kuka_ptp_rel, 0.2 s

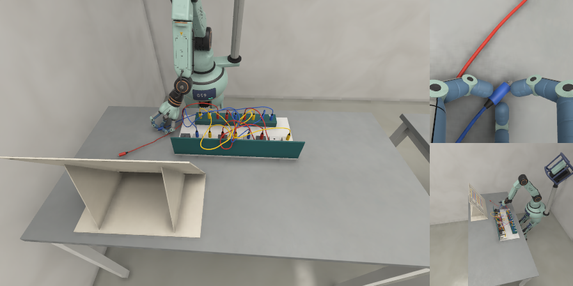R joints 14 28 126 -96 28 -150, 395 -236 8, 18 -56 -81, -71 -64 29, 25, tips 0 -20 132, 18 11 133, -17 11 132. Torso joints 255. Base. Camera 1130 -36 688, -67 6 -74, 11 99 -2

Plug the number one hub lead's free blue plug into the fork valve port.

PTP_REL {A1 0.02, A2 -0.05, A3 0.03, A4 -0.02, A5 -0.02, A6 0.01}
GRIP(16.3)
SET_thumb({thumb_x 0.0, thumb_y 6.9, thumb_z -0.1})
SET_index({index_x -4.2, index_y -3.2, index_z -0.1})
SET_middle({middle_x 5.0, middle_y -3.0, middle_z 0.0})
